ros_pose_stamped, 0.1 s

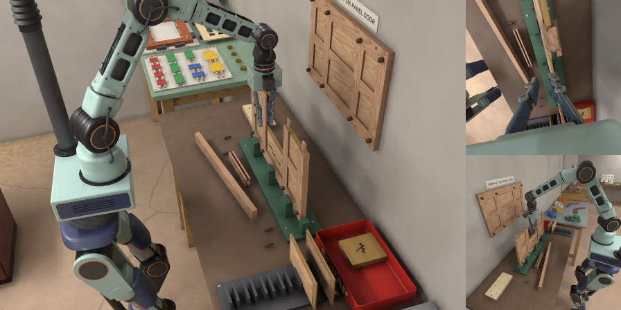R 542 114 1047, 0 -2 -100, 100 7 0, 24. Base. Camera 199 -1180 1953, 14 77 -62, 98 -21 -5
pose: {position: {x: 0.5420, y: 0.1137, z: 1.0475}, orientation: {x: 0.681, y: 0.732, z: -0.009, w: 0.008}}
gripper: {position: 0.0241}
base: {forward: 0.0000, left: 0.0000, turn_left: 0.000}

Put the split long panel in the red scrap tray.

pose: {position: {x: 0.5673, y: 0.0927, z: 1.0303}, orientation: {x: 0.683, y: 0.730, z: -0.009, w: 0.007}}
base: {forward: -0.0001, left: 0.0000, turn_left: 0.000}
